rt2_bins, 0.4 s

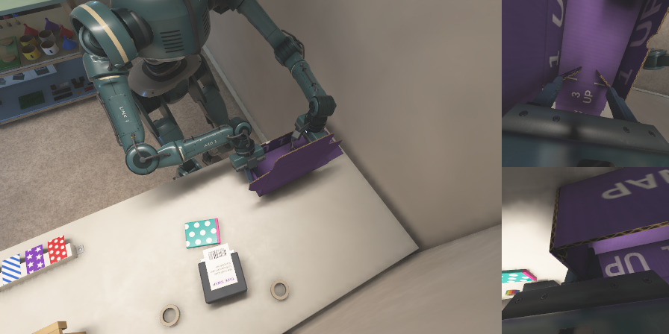R 486 -90 34, 49 -16 -86, 33 94 1, 12. L 542 109 85, -2 -10 -99, -94 33 -1, 82. Base. Camera 736 -440 915, -29 38 -88, 74 67 4

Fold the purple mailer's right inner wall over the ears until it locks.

0 129 128 110 127 128 128 239 128 128 128 127 128 128 63 128 128 128
